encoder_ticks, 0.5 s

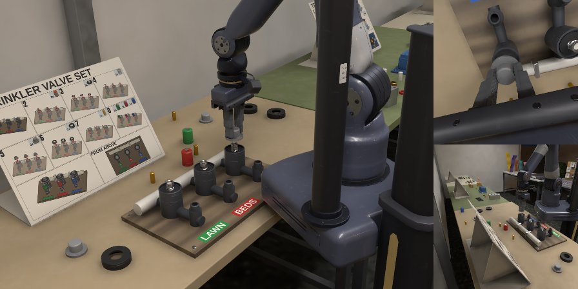R joints -31 21 118 0 40 5, 316 155 129, 0 0 -100, -45 89 0, 27. Torso joints 541. Base. Camera -694 640 646, 82 -35 -44, -42 -91 -5
1693,2288,3395,2046,2509,2100,27,541,0,0,2048

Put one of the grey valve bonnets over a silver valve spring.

1692,2330,3404,2046,2457,2102,19,541,0,0,2048
